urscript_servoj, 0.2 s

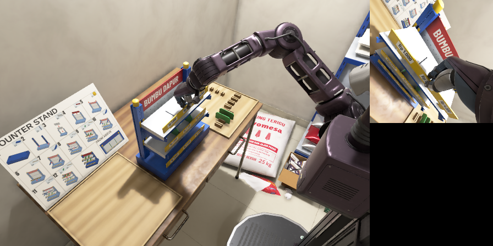R joints 125 14 -118 87 94 -70 61, 554 -16 281, -10 -20 -97, 99 7 -12, 0, tips 13 32 105, 18 44 105, 3 43 105, -11 40 103, -23 40 92. Torso joints 574. Base. Camera 216 550 873, 36 -60 -72, -85 -52 0
servoj([2.1897, 0.2393, -2.0600, 1.5119, 1.6379, -1.2192, 1.0614])
rq_move(255)
set_thumb([0.013, 0.032, 0.105])
set_index([0.018, 0.044, 0.105])
set_middle([0.003, 0.043, 0.105])
set_ring([-0.011, 0.040, 0.103])
set_little([-0.023, 0.040, 0.092])
set_torso([0.574])
set_base([0.000, 0.000, 0.0000])

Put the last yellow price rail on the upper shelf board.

servoj([2.1937, 0.2505, -2.0594, 1.5388, 1.6213, -1.2047, 1.0689])
set_thumb([0.012, 0.044, 0.100])
set_index([0.017, 0.038, 0.103])
set_middle([0.003, 0.040, 0.104])
set_ring([-0.010, 0.038, 0.102])
